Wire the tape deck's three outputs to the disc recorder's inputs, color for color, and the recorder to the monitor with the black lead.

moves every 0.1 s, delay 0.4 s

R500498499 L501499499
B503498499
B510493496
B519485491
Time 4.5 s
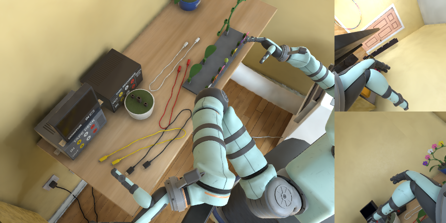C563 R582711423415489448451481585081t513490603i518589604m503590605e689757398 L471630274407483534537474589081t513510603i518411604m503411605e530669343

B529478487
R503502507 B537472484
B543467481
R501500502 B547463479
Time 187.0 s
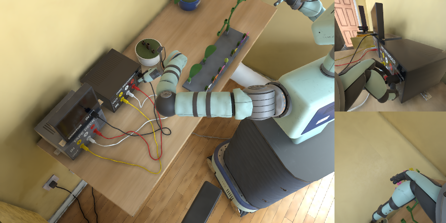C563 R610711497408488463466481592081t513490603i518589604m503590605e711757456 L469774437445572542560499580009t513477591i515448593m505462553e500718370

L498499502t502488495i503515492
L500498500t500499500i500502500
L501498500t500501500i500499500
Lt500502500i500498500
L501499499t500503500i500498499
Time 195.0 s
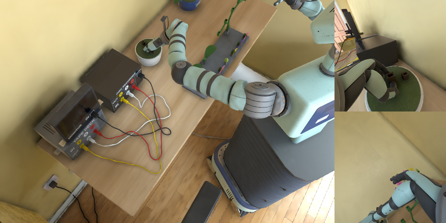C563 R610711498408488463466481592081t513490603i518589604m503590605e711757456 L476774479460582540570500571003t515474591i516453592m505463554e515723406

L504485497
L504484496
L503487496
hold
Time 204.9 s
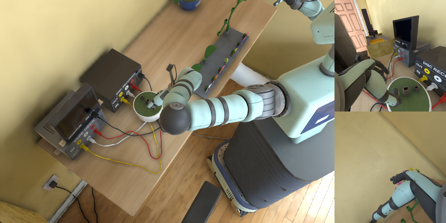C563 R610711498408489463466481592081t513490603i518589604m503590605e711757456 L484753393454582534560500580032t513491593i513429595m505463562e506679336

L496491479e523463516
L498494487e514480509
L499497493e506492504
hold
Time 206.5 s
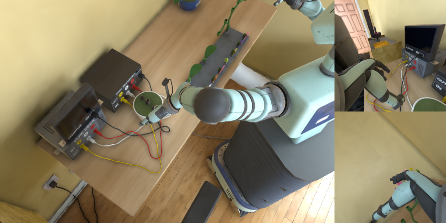C563 R610711498408489463466481592081t513490603i518589604m503590605e711757456 L480744371454582534560500580045t513500601i512422602m505463562e527651333

hold
hold
hold
hold
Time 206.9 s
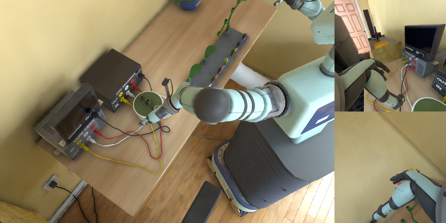C563 R610711498408489463466481592081t513490603i518589604m503590605e711757456 L480744371454582534560500580045t513500601i512422602m505463562e527651333

done
